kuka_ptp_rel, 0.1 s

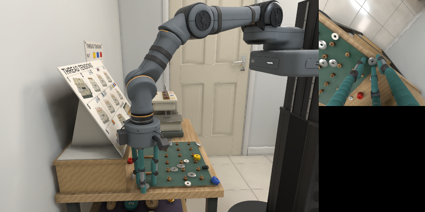R joints -31 4 87 56 -11 43 24, 601 288 23, 0 0 -100, 15 99 0, 38. Torso joints 866. Base. Camera 561 832 413, -2 -96 -26, -100 2 -2

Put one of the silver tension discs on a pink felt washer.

PTP_REL {A1 0.02, A2 -0.04, A3 0.12, A4 -0.25, A5 -0.06, A6 0.17, A7 -0.02}
